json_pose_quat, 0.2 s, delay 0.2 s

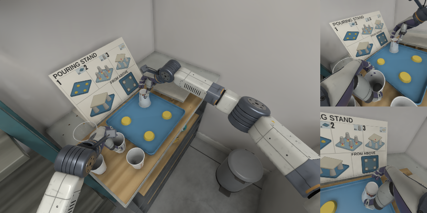R 816 -231 973, 14 43 -89, 94 -34 -2, 66, tips 15 6 125, 24 87 126, 6 87 125, -10 40 66, -21 39 59. L 651 14 972, -7 -44 -90, -99 17 -1, 53, tips 15 -9 125, 24 -77 125, 6 -78 125, -10 -40 63, -21 -39 57. Base. Camera 320 50 1515, 51 -40 -77, -63 -78 -1
{"right": {"position": [0.816, -0.231, 0.973], "rotation": [0.142, -0.797, -0.556, -0.186], "gripper": 0.066, "thumb": [0.015, 0.006, 0.125], "index": [0.024, 0.087, 0.126], "middle": [0.006, 0.087, 0.125], "ring": [-0.010, 0.040, 0.066], "little": [-0.021, 0.039, 0.059]}, "left": {"position": [0.651, 0.014, 0.972], "rotation": [0.172, 0.627, -0.745, 0.149], "gripper": 0.053, "thumb": [0.015, -0.009, 0.125], "index": [0.024, -0.077, 0.125], "middle": [0.006, -0.078, 0.125], "ring": [-0.010, -0.040, 0.063], "little": [-0.021, -0.039, 0.057]}, "base": [0.000, 0.000, 0.000]}

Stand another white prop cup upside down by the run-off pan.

{"right": {"position": [0.775, -0.216, 1.044], "rotation": [0.282, -0.762, -0.519, -0.266], "index": [0.024, 0.088, 0.126]}, "left": {"position": [0.640, 0.010, 1.070], "rotation": [0.260, 0.616, -0.700, 0.249], "gripper": 0.038, "thumb": [0.015, -0.015, 0.124], "index": [0.023, -0.074, 0.125], "middle": [0.006, -0.076, 0.125], "ring": [-0.011, -0.041, 0.059], "little": [-0.021, -0.040, 0.054]}}
